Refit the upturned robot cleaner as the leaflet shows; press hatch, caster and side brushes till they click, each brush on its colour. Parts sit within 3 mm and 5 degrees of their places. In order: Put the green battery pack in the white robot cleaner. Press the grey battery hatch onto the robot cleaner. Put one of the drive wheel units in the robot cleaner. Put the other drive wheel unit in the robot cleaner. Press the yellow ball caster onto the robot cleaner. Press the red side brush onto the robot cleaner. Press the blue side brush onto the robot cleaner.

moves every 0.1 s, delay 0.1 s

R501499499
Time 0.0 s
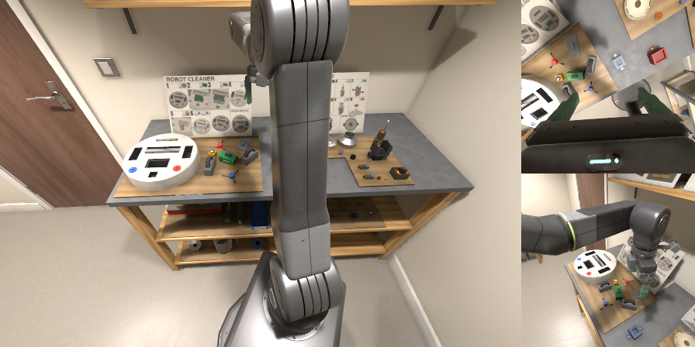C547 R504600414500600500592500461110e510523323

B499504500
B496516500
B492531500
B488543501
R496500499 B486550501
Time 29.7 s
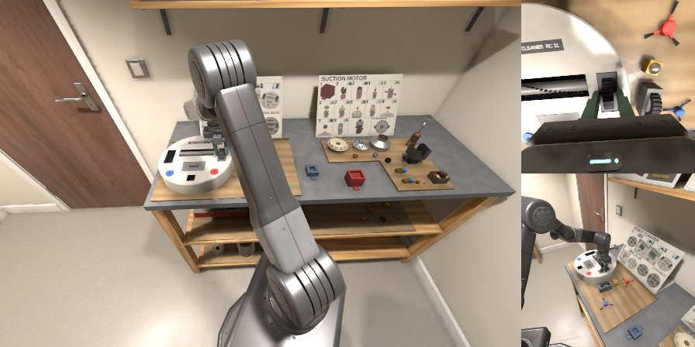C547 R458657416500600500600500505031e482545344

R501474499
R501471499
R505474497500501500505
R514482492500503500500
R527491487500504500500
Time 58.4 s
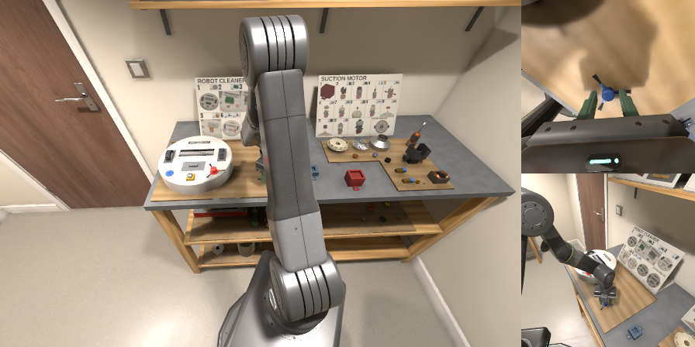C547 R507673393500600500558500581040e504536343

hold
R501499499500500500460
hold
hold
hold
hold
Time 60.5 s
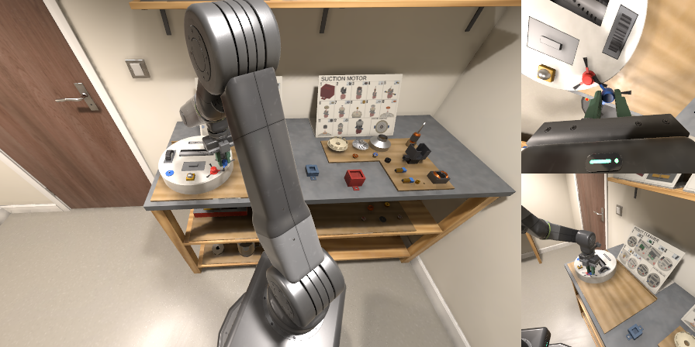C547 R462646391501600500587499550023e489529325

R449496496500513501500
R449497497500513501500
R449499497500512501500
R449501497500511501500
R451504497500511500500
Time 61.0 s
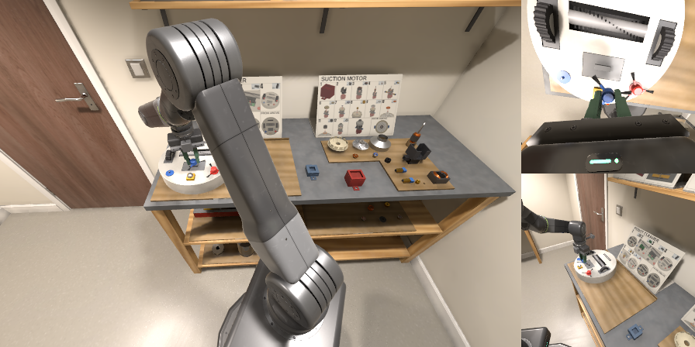C547 R430645390500600500597500525023e472537325

R453508497500510500500
R462512497500509501500
R476515498500509501500
R489512499500507501500
hold
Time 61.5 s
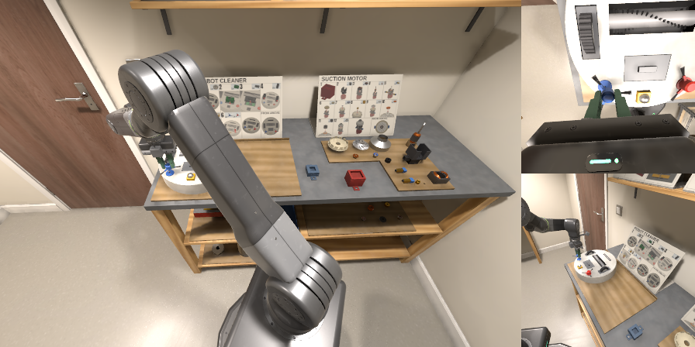C547 R410651389501600500600500507023e461546327

hold
hold
hold
R500502500
R501505500501499500500
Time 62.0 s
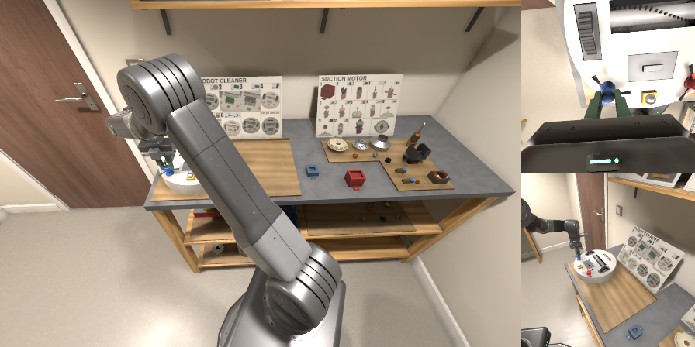C547 R410651389500600500600500505023e461546327

R501506500
R501506499500500500500
R501507499
R501509499
R500512499
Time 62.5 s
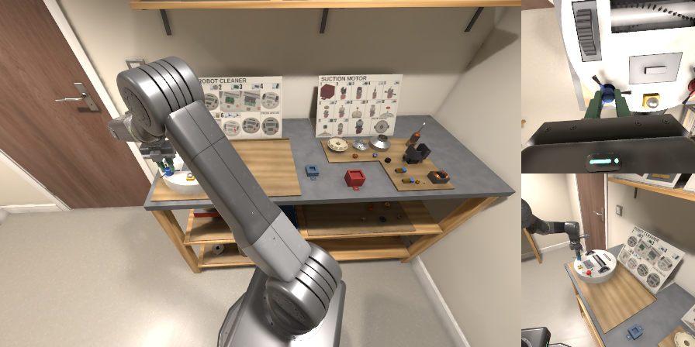C547 R410656389500600500600500506023e460548328

R500509499
R500510499
hold
R500506499
R501502499
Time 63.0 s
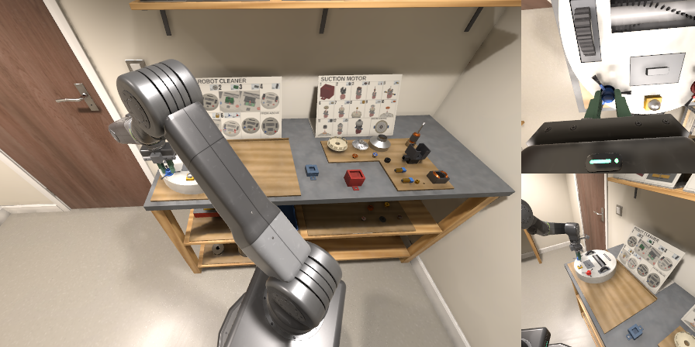C547 R409656389501600501600499506023e459548329

R501499499
R500497499
hold
hold
R500497499500500501513
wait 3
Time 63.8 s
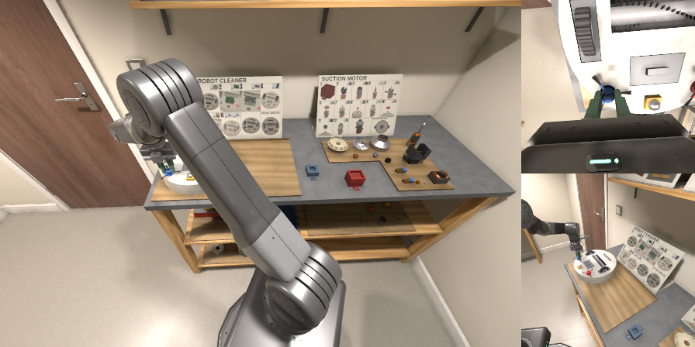C547 R410656389501600500600499506023e460548328

hold
R501499499
R502494500500500500540
R502485501500500500540
R504474503500500500540
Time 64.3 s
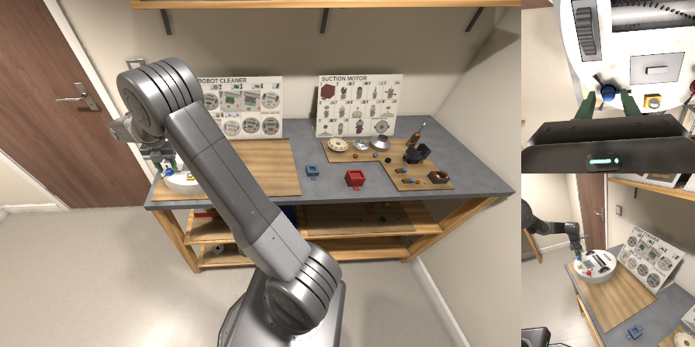C547 R410654389500600500600500506057e460547328

R508464507500500500534
R511457510
R511457510
R508462507
R504471504
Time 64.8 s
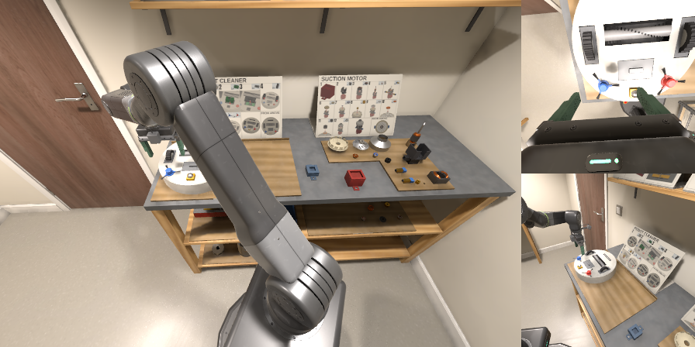C547 R414633394500600500600500506110e468540325

R502483501
R501493500
hold
hold
hold
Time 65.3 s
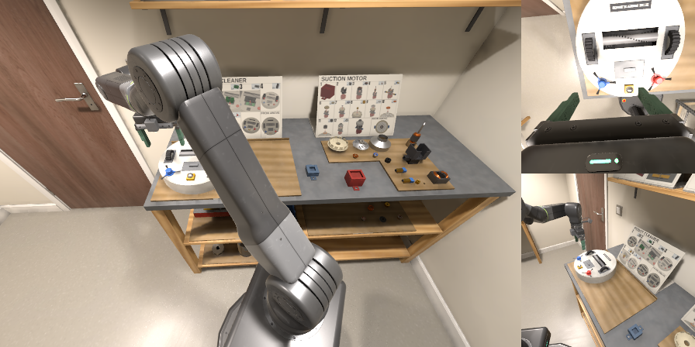C547 R414626394500600500600500506110e469539325

hold
hold
hold
hold
hold
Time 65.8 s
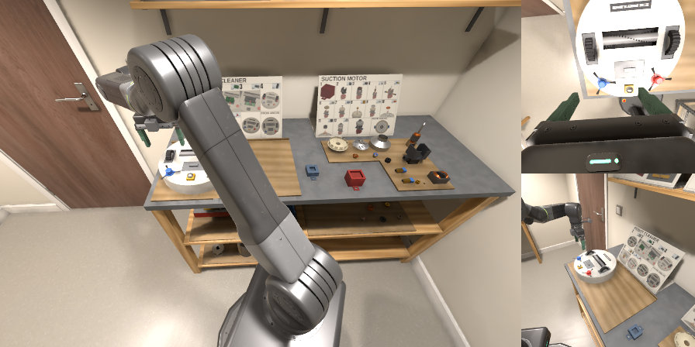C547 R414627394500600500600500506110e469539325

hold
hold
hold
hold
hold
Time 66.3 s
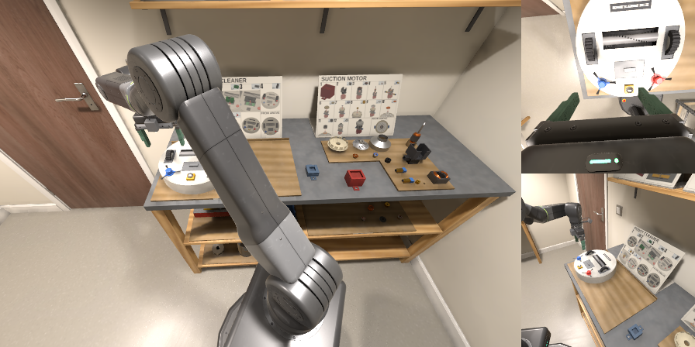C547 R414627394500600500600500506110e469539325

done
